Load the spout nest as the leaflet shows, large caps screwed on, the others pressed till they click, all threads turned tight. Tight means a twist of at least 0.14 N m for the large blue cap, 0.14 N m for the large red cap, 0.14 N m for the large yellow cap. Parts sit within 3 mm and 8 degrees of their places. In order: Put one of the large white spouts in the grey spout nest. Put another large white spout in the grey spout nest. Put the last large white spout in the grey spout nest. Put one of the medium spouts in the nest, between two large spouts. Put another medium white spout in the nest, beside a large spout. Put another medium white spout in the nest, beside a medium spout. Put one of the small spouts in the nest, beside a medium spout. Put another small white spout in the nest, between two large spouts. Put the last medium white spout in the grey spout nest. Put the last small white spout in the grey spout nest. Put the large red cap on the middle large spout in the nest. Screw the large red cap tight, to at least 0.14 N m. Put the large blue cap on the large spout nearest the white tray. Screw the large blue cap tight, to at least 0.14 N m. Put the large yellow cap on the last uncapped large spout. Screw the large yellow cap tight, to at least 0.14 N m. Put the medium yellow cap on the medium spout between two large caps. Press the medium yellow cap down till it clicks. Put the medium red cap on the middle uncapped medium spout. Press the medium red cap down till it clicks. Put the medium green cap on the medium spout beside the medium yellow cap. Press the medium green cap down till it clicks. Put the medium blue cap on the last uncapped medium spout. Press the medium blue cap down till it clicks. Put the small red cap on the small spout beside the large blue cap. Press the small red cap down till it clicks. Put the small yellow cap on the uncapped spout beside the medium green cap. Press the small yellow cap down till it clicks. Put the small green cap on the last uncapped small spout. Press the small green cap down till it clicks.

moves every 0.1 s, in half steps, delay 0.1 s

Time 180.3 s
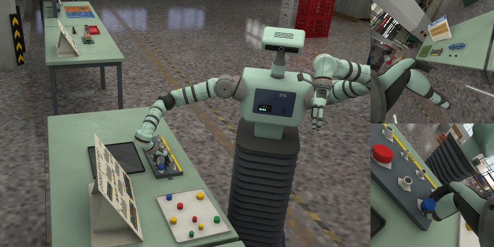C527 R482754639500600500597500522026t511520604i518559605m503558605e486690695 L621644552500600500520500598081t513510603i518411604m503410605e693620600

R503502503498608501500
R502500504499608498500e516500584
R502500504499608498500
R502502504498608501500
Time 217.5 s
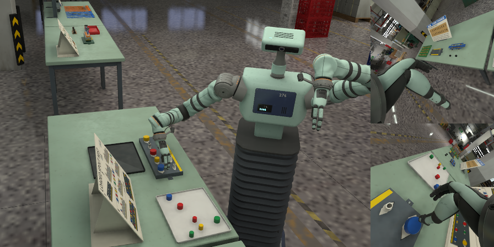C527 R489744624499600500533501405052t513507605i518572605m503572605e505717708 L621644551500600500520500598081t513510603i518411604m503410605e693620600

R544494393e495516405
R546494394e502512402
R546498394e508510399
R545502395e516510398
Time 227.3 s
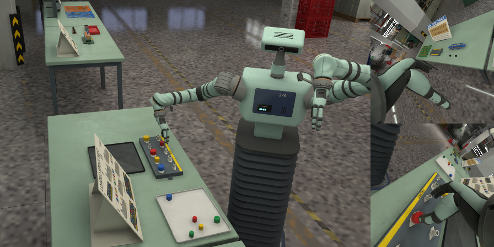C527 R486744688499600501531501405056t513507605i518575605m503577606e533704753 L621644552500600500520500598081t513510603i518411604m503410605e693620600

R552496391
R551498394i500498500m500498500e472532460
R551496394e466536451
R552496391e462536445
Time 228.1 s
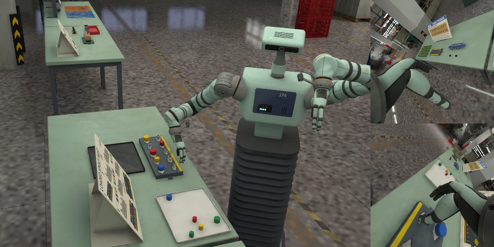C527 R506744642500600501531501405052t513507605i518571605m504572605e519716733 L621644551500600500520500598081t513510603i518411604m503410605e693620600

R553496393e471532399
R550496392e479530394
R552496391e488528388
R553496393e498524386
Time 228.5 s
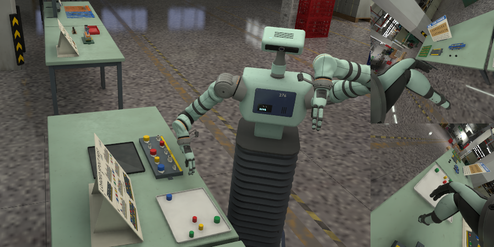C527 R518744615500600501531501405052t513507605i518571605m504572605e511724704 L621644551500600500520500598081t513510603i518411604m503410605e693620600

R553496393e508520386
R551496394e517516386
R553496393e524510388
R553496393e532504389
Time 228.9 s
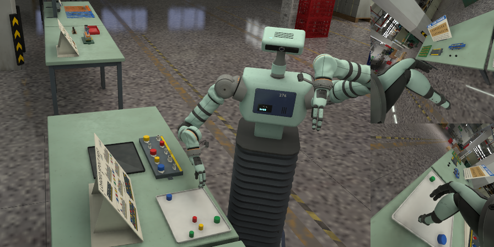C527 R529744591500600501531501405052t513507605i518571605m504572605e513727679 L621644551500600500520500598081t513510603i518411604m503410605e693620600

R553496393e538496393
R551500394e544490397
R550506397
R546518409
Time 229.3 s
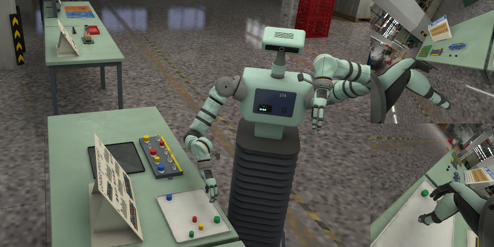C527 R540745567500600501531501405052t513507605i518571605m504572605e522725656 L621644551500600500520500598081t513510603i518411604m503410605e693620601

R538532425
R524534453
R510528483
R504518498
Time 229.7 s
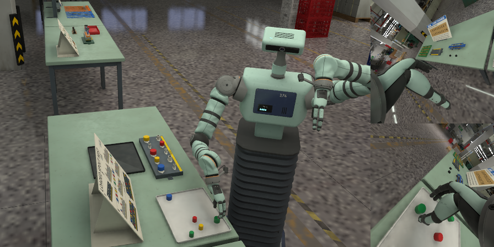C527 R545752555500600501531501405052t513507605i518571605m504572605e528723647 L621644551500600500520500598081t513510603i518411604m503410605e694620601

hold
hold
hold
hold
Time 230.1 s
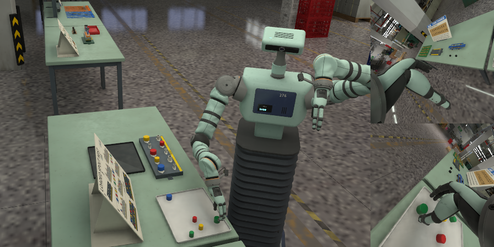C527 R545753555500600500531500405052t513507605i518571605m504572605e528723648 L621644551500600500520500598081t513510603i518411604m503410605e694620601

hold
R501510502t500503500i500495500m500496500
R499522503498500501500m500495500
R499526503t500503500i500495500m500495500
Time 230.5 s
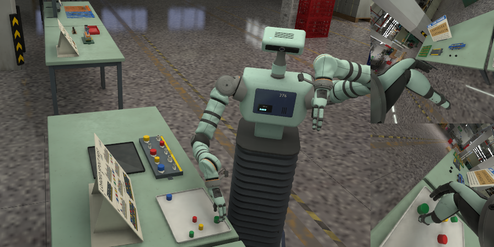C527 R545756555500600500531500405047t513509605i518568605m504569605e529724648 L621644551500600500520500598081t513510603i518411604m503410605e694620601

R499522503t500504500i500495500m500495500
R501512502i500495500m500495500
Rt500504500i500495500m500495500
Rt500504500i500495500m500495500
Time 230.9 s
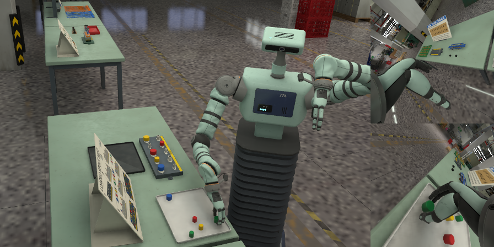C527 R545760555499600500531500405037t513512605i518562605m504563605e529724649 L621644551500600500520500598081t513510603i518411604m503410605e694620601

Rt500505500i500495500m500495500
Rt500505500i500495500m500495500
Rt500505500i500495500m500495500
Rt500505500i500495500m500495500
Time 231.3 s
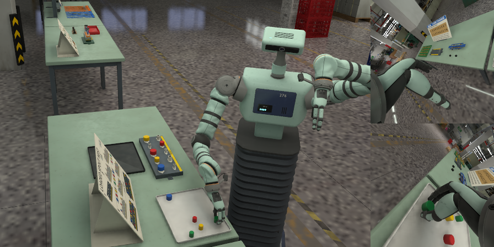C527 R545760555499600500531500405026t513518605i518556605m504557605e529724649 L621644551500600500520500598081t513510603i518411604m503410605e694620601

Rt500506500i500495500m500495500
Rt499506500i500495500m500495500
Rt500503499i500499500m500499500
Rt500507498i500497499m500499499
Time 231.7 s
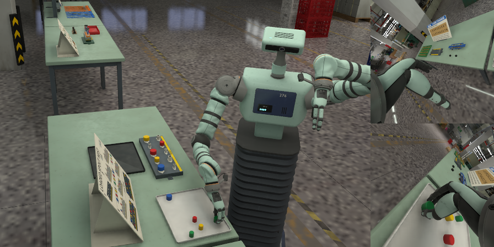C527 R545760555499600500531500405020t513520605i518553606m504553606e529724649 L621644551500600500520500598081t513510603i518411604m503410605e694620601

R499496503t501509497i500496498
R499484503t500509498i500494498m500496499
R500470504m500496499
R495450515
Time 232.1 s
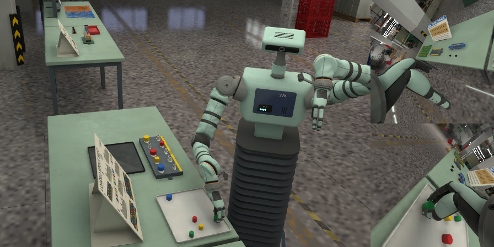C527 R545757555499600500531500405019t513521604i518553605m503554606e528724649 L621644551500600500520500598081t513510603i518411604m503410605e694620601

R485434532
R470444563
R455464590e460516569
R448484604e459518584
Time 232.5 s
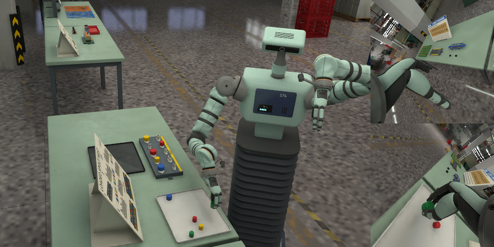C527 R539746568499600499531499405019t513521605i518553605m503554606e521726659 L621644551500600500520500598081t513510603i518411604m503410605e694620601

R447494607e459512593
R447498607e463504598
R447500607e466498601
R449500606e472492603
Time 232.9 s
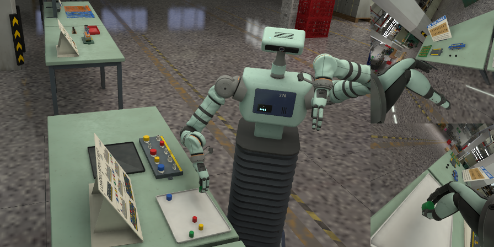C527 R527745591499600499531499405019t513521605i518553605m503554606e513727681 L621644551500600500520500598081t513510603i518411604m503410605e693620601

R449498606e477486605
R447498607t502508499e486480606
R447500607e495478606
R447500607e503474605
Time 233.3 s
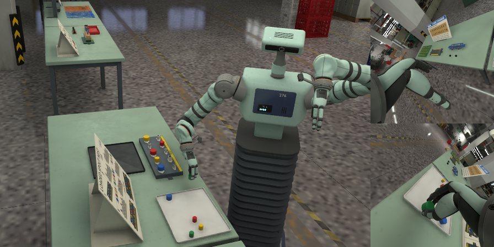C527 R516745615499600499531499405019t514521605i518553605m503553606e511724706 L621644551500600500520500598081t513510603i518411604m503410605e693620600

R447498607e510470602
R449498606e519468596
R450500608e525468591
R449500606e529468583
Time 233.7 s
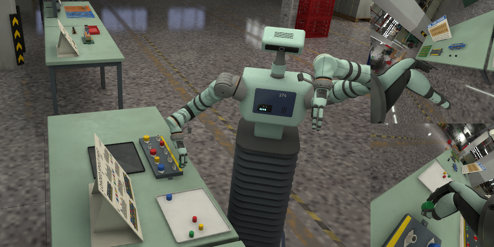C527 R505745638500600499531499405019t514521605i518553605m503553605e516717728 L621644551500600500520500598081t513510603i518411604m503410605e693620600

R448500604e531468574
R453502596e531472559
R461506582e527476545
R472508557t500509498e520486526
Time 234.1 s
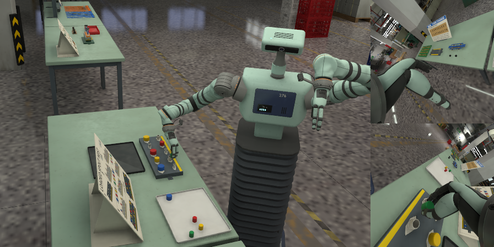C527 R494746659500600499531499405019t514521605i518553605m503553605e523711741 L621644551500600500520500598081t513510603i518411604m503410605e693620600

R486508534e514496512
R496504517
R500500506
hold
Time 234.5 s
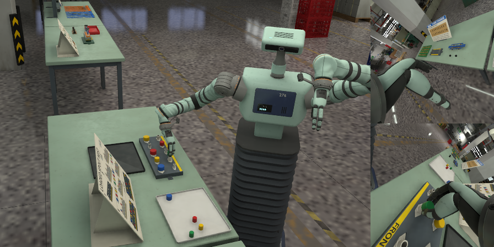C527 R492748663499600500531500405019t514521605i518553605m503553605e525711743 L621644551500600500520500598081t513510603i518411604m503410605e693620600

hold
R504502498
R505508496
R503512497
R502514499
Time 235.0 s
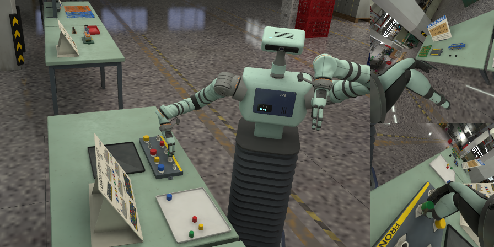C527 R493750662499600500531500405019t514521605i518553605m503553605e525712742 L621644551500600500520500598081t513510603i518411604m503410605e693620600

R503514501
R503512501
hold
R501498502
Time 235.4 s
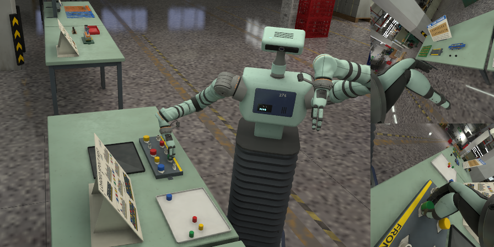C527 R493753662499600500531500405019t514521605i518553605m503553605e526714741 L621644551500600500520500598081t513510603i518411604m503410605e693620600

hold
hold
R501498502500498500500t499506499i499496499
Rt500502500i500499500m500499500
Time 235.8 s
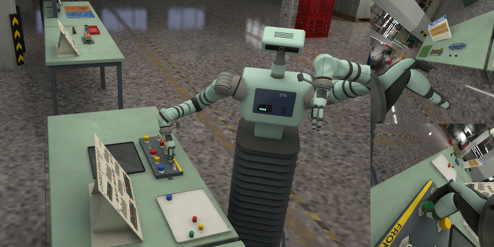C527 R493753662499600500531500405019t514521605i518553605m503553605e526714741 L621644551500600500520500598081t513510603i518411604m503410605e693620600

R503496503t500499500i500501500m500501500
R503492503t500499500i500501500m500502500
R501478502t500498500i500502500m500502500
R501464502t500498500i500503500m500503500
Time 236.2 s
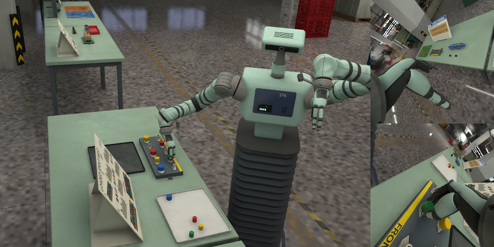C527 R493752662500600500532500405023t514519605i518554605m503555606e526712742 L621644551500600500520500598081t513510603i518411604m503410605e693620600

R500466506t500495500i500507500m500507500
R497476514t500497500
R493488525e507494512
R492498532t499501500e514498512
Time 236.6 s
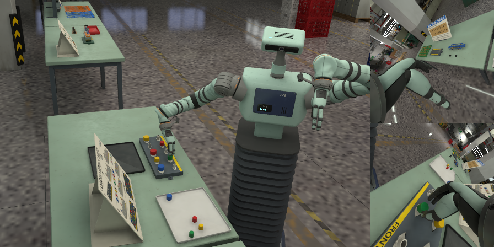C527 R492747664499600500532500405032t513516605i518561606m503561606e525709744 L621644551500600500520500598081t513510603i518411604m503410605e693620600

R494506522e511502506
R499514507
R503516501
R503516501
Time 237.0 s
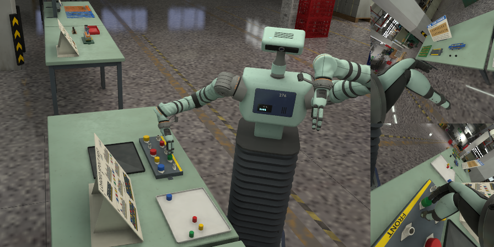C527 R491749668500600500532500405032t513517605i518561606m503562606e527710745 L621644552500600500520500598081t513510603i518411604m503410605e693620600

R503518501t500500499
R501522502i500502500
R499522503
Ri500504501m500503502
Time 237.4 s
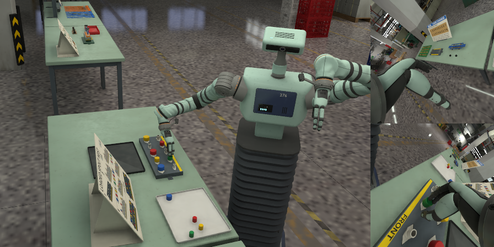C527 R491750667500600498532498405030t513517605i518559604m503560604e527711744 L622644552500600500520500598081t513510603i518411604m503410605e693620600

Rm501504502
Ri500505502m501505502
Ri500506502m501506503
Ri500507502m500506503
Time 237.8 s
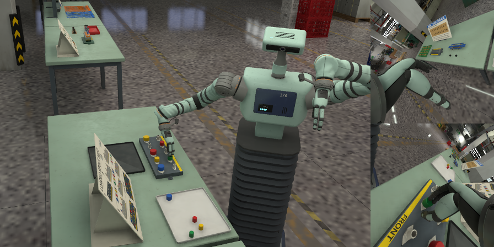C527 R491751667500600498532498405030t513517604i518559604m504560604e528712744 L622644552500600500520500598081t513510603i518411604m503410605e693620600

Rt500497500i500510502m500509503
R497510503t500492500i500517501m500516502
R497496499506502500500t500491500i501520501m500519502
R501480476504508500500i501520500m500518501
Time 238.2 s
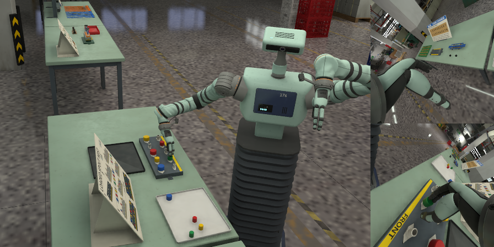C527 R491750668500600499531499405047t513511604i517571606m504571606e527711745 L622644552500600500520500598081t513510603i518411604m503410605e693620600

R502464449503514501500i500507499m500512500e473500481
R508464421501522502500i500495499m500497499e463512459
R511478398501530502500i500492500m500492499e458524442
R510490390500532500500i500494500e460532426
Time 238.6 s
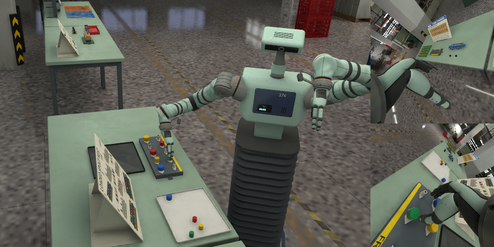C527 R491745654500600501518501402057t513507604i518576605m504578605e522712740 L621644551500600500520500598081t513510603i518411604m503410605e693620600

R509494388498532501500m500495500e464536415
R509496388498534501500e470536408
R511496387498534501500e477536399
R510494385498534501500e484532390
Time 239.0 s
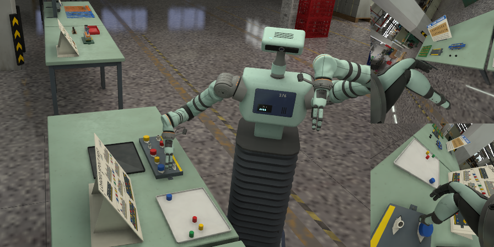C527 R493744625500600501490501401052t513507604i518572605m504571605e511720716 L621644551500600500520500598081t513510603i518411604m503410605e693620600

R510496385498534501500e493530386
R510500390498532501500e505528383
R511506391499532503500
R511520407499528503500
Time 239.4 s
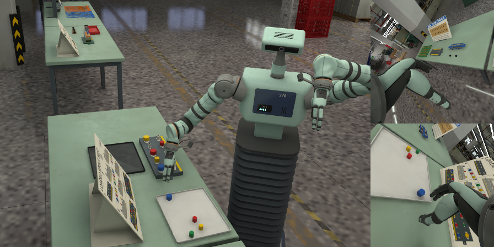C527 R494745600500600501465501406052t513507604i518572605m504571605e511726690 L621644551500600500520500598081t513510603i518411604m503410605e693620600

R508534427498520501500
R506534456498512501500
R505526485
R502516499
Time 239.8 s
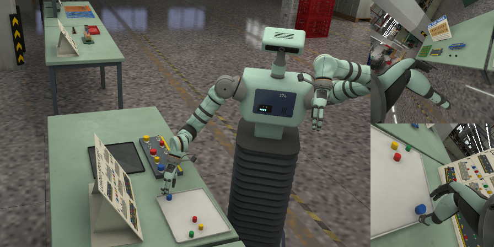C527 R495753589500600501455501411052t513507604i518572605m504571605e515728680 L621644551500600500520500598081t513510603i518411604m503410605e693620601

R501504502498500501500
hold
hold
R501510502500502500500t500505500i500494500m500495500
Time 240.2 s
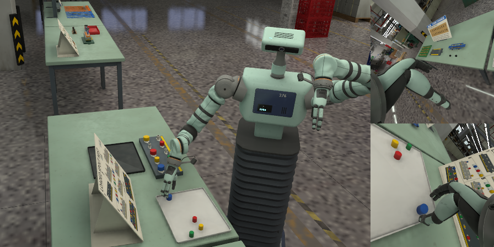C527 R495754589500600500455500411052t513507604i518572605m504571605e515728680 L621644551500600500520500598081t513510603i518411604m503410605e693620600

R502522504
R502526504t500505500m500495500
R502522504498500501500t500504500i500495500m500495500
R502512504t500504500i500495500m500495500
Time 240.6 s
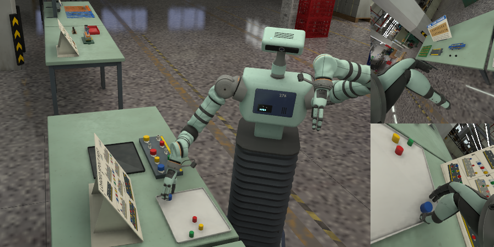C527 R495759589500600500454500411040t513512604i518566605m504565605e516730682 L621644551500600500520500598081t513510603i518411604m503410605e693620600

Rt500504500i500495500m500495500
Rt500504500i500495500m500495500
Rt500504500i500496500m500495500
Rt500504500i500496500m500495500
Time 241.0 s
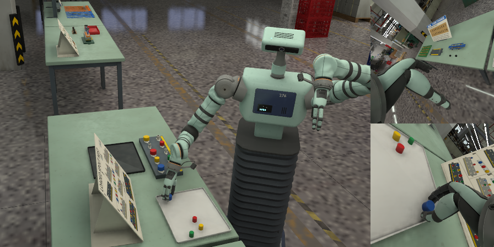C527 R495760589500600500454500411030t513517604i518559605m504559605e517730682 L621644551500600500520500598081t513510603i518411604m503410605e693620600

Rt500504500i500496500m500495500
Rt500504500i500496500m500495500
Rt500504500i500496500m500495500
Rt500499500i500496500m500499500
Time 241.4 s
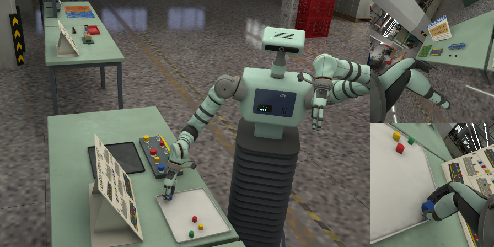C527 R495760589500600500454500411022t513520604i518555605m504554606e517730682 L621644551500600500520500598081t513510603i518411604m503410605e693620600

Ri500495500
Rt500504499i500499499m500498499
R501494502t500509499i500499499m500497499
R501482502t500507499i500500499m500498499
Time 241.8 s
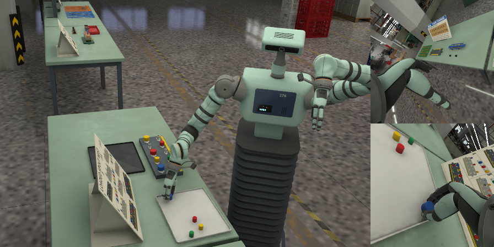C527 R495760589500600500454500411021t513519604i518553605m504553605e517730682 L621644551500600500520500598081t513510603i518411604m503410605e693620600

R502466504
R498446520500498500500i500498500m500497499
R494432544500496500500
R488446579500494500500t500505499i500497499
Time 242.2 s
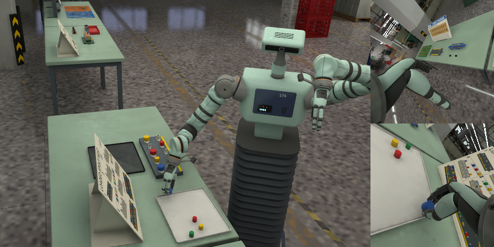C527 R494749594499600500456499410020t513521604i518554605m504554605e514728685 L621644551500600500520500598081t513510603i518411604m503410605e693620600

R482468607500490500500t500506499i499496499
R479484621500490500500t500507499i499496499m500496499e495484613
R478494624502490499500e508480616
R480498623502488499500i500496499e516472617
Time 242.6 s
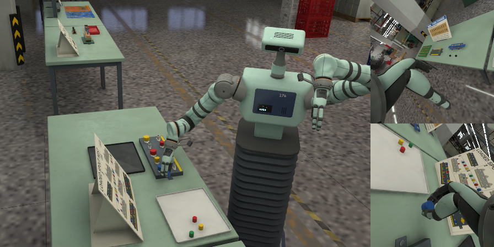C527 R490745619499600499463499407020t513521605i517554605m503553606e513724709 L621644552500600500520500598081t513510603i518411604m503410605e693620600

R480498623502488499500e525466615
R480498623502490499500e533464610
R480498623502490499500e539460603
R479498626502490499500e546458594
